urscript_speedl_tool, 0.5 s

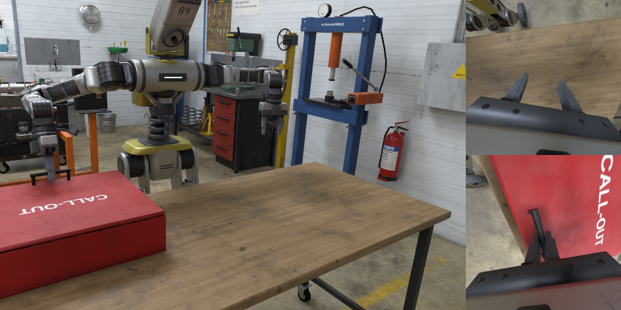R -538 425 1101, 20 94 -29, 54 -35 -76, 10. L 180 348 1553, 0 100 0, 96 0 27, 59. Base. Camera 573, 1 28 96, 100 -5 0

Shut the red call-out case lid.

speedl(in_tool([0.002, -0.006, 0.011, 0.01, 0.00, 0.00]), a=5) # right
rq_move(238) # right
speedl(in_tool([0.000, 0.000, 0.000, 0.00, 0.00, 0.00]), a=5) # left
rq_move(118) # left
set_base([0.000, 0.000, 0.000])
